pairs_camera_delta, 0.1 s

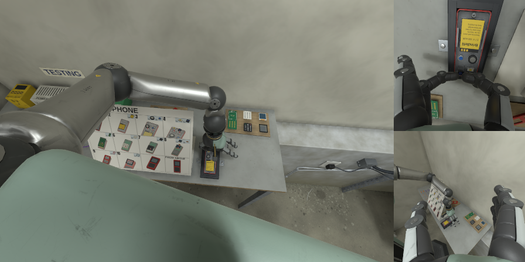R 386 -45 256, -71 -52 47, 69 -64 35, 126, tips 0 -75 145, 23 74 147, 0 74 147, -23 74 147. L 76 84 778, 8 51 86, -99 -4 11, 4, tips 0 13 129, 23 -93 137, 0 -9 130, -23 -93 137. Base. Head 19 60. Camera 753, 0 -50 -87

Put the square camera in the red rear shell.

R: position x=+0 y=+0 z=+0 rotation rx=+0.0 ry=+0.1 rz=+0.0 | L: position x=-1 y=+1 z=+2 grip=-4 thumb thumb_x=+0 thumb_y=-1 thumb_z=-1 index index_x=+0 index_y=-3 index_z=-3 middle middle_x=+0 middle_y=+1 middle_z=-1 ring ring_x=+0 ring_y=+0 ring_z=+0 | base forward=+0 left=+0 turn_left=+0.0
